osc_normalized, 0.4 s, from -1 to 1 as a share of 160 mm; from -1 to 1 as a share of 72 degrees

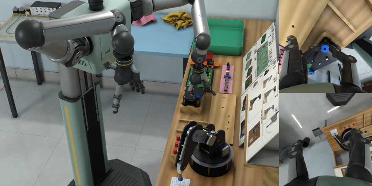R 399 -295 456, 1 -1 -100, 0 100 -1, 126, tips 0 -75 145, 23 74 147, 0 74 147, -23 74 147. L 411 311 98, 2 1 -100, -60 -80 -2, 19, tips 0 18 144, 23 -84 143, 0 -18 146, -23 -77 145. Camera 1134 -1301 1353, -46 68 -57, 84 54 -4

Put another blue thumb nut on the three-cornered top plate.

[0.000, 0.000, 0.000, 0.000, 0.000, 0.000, -1.00, 0.000, 0.000, 0.000, 0.000, 0.000, 0.000, 0.000, 0.000, 0.000, 0.000, 0.000, 0.000, -0.002, 0.003, -0.001, -0.002, 0.003, 0.029, 0.67, 0.000, 0.086, 0.036, 0.000, 0.020, 0.018, 0.000, -0.147, 0.057, 0.000, 0.000, 0.000]
